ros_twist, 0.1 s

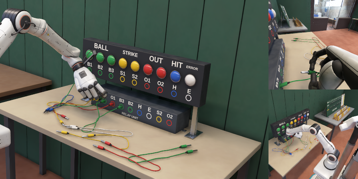R 719 -125 116, 40 -32 -86, -62 -78 0, 0, tips 20 51 154, 36 74 155, 9 64 89, -14 61 79, -31 60 72. Base. Camera -639 -1308 755, 77 56 -30, 60 -80 7

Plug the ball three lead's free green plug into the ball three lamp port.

twist: {linear: {x: -0.035, y: 0.244, z: 0.074}, angular: {x: -0.03, y: 0.02, z: 0.00}}
gripper: {position: 0.000}
thumb: {thumb_x: 0.000, thumb_y: 0.000, thumb_z: 0.000}
index: {index_x: 0.000, index_y: 0.015, index_z: 0.013}
middle: {middle_x: 0.000, middle_y: 0.000, middle_z: 0.000}
ring: {ring_x: 0.000, ring_y: 0.000, ring_z: 0.000}
little: {little_x: 0.000, little_y: 0.000, little_z: 0.000}
cmd_vel: {linear: {x: 0.000, y: 0.000}, angular: {z: 0.00}}
